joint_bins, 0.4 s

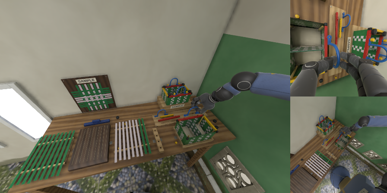R joints 112 72 -118 129 -58 -17 128, 681 -379 273, 46 13 -88, 85 21 48, 3, tips 0 -14 176, 15 12 178, -15 12 178. Torso joints 802. Base. Camera 139 -6 827, 76 3 -64, 4 -100 -1

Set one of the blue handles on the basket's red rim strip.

125 130 127 129 132 124 125 0 128 128 128 128 128 128 128 128 128 128 128 128 128
